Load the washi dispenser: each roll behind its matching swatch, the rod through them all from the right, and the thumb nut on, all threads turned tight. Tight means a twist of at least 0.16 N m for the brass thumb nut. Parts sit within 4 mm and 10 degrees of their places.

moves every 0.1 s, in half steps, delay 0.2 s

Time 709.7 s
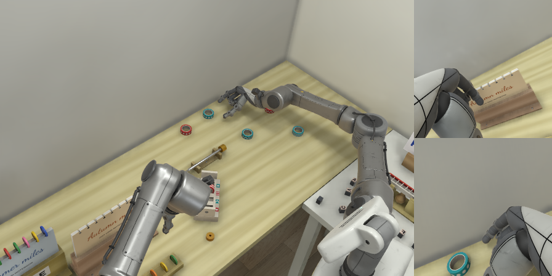C546 R535819595425564485482502598044t512509634i516592636m507547580r489543571e650779530 L483760424500600500583500444043t512490634i516408635m506453580r489456572e469730333

hold
R500494497
R498482496
R495468496500502500500
R485464492500508500500
R477470487500514500500
R469480486500520500500
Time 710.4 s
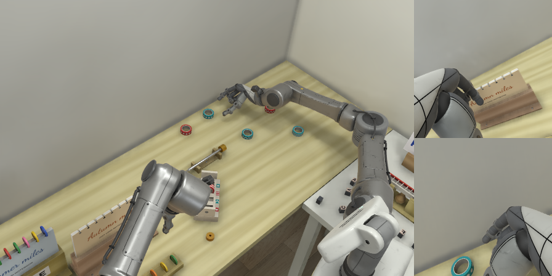C546 R534814595424564487485502599044t512509634i516592636m507547580r489543571e650775530 L483760424500600500583500444043t512490634i516408635m506453580r489456572e469730333

R464494487501524498500
R460508488501526498500
R460520488500524500500
R475528492500516500500
R490528494
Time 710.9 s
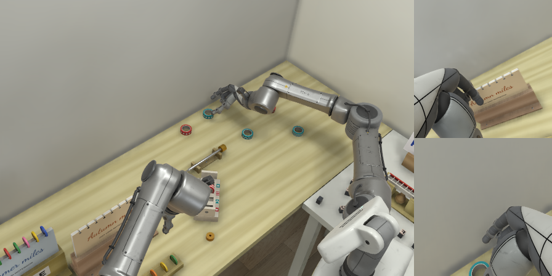C546 R524815593423564503505502600044t512509634i516592636m507547580r489543571e641772532 L483760424500600500583500444043t512490634i516408635m506453580r489456572e469730333

R498516496
R500504497
hold
hold
R500510497
R501520498t501504500i500496500
